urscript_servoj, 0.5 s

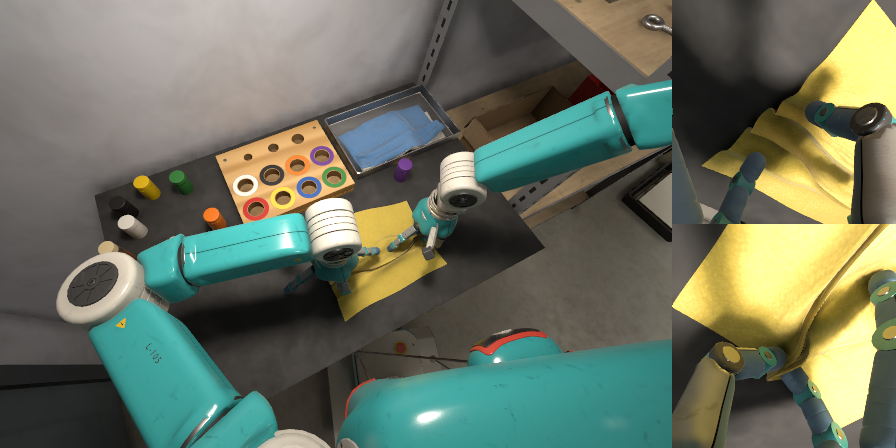R joints 122 13 -126 96 130 -36 57, 386 -5 10, -2 2 -100, 95 30 -2, 0, tips 0 -8 120, 76 0 122, 0 6 119, -77 0 121. L joints 56 56 -58 134 -104 94 102, 322 195 33, 1 -4 -100, 95 30 0, 44, tips 0 29 123, 96 0 108, 0 -29 123, -92 0 112. Torso joints 398. Base. Camera 157 236 642, 40 -8 -91, -12 -99 4
servoj([2.1299, 0.2329, -2.1991, 1.6767, 2.2691, -0.6361, 0.9899]) # right
rq_move(255) # right
set_thumb([0.000, -0.008, 0.120]) # right
set_index([0.076, 0.000, 0.122]) # right
set_middle([0.000, 0.006, 0.119]) # right
set_ring([-0.077, 0.000, 0.121]) # right
servoj([0.9806, 0.9805, -1.0103, 2.3376, -1.8234, 1.6399, 1.7854]) # left
rq_move(165) # left
set_thumb([0.000, 0.029, 0.123]) # left
set_index([0.096, 0.000, 0.108]) # left
set_middle([0.000, -0.029, 0.123]) # left
set_ring([-0.092, 0.000, 0.112]) # left
set_torso([0.398])
set_base([0.000, 0.000, 0.0000])

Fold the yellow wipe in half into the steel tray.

servoj([2.1272, 0.2330, -2.1994, 1.6754, 2.2684, -0.6339, 0.9886]) # right
set_thumb([0.000, 0.000, 0.116]) # right
set_index([0.075, 0.000, 0.122]) # right
set_middle([0.000, -0.004, 0.113]) # right
set_ring([-0.075, 0.000, 0.122]) # right
servoj([0.9792, 0.9764, -1.0128, 2.3475, -1.8262, 1.6429, 1.7981]) # left
rq_move(184) # left
set_thumb([0.000, 0.023, 0.123]) # left
set_middle([0.000, -0.023, 0.122]) # left
set_ring([-0.096, 0.000, 0.109]) # left
set_base([0.000, 0.000, -0.0001])
